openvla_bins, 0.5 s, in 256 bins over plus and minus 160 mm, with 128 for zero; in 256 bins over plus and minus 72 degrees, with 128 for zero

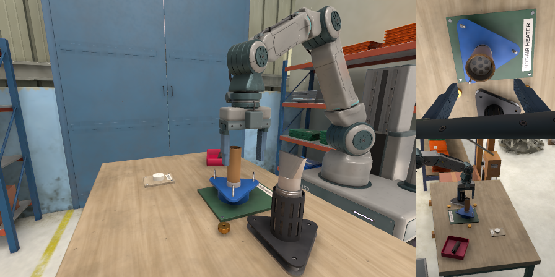R 85 46 467, 0 98 20, 93 -8 36, 85. Camera 270, 0 -98 -20

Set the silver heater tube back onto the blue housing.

145 131 106 128 128 128 198
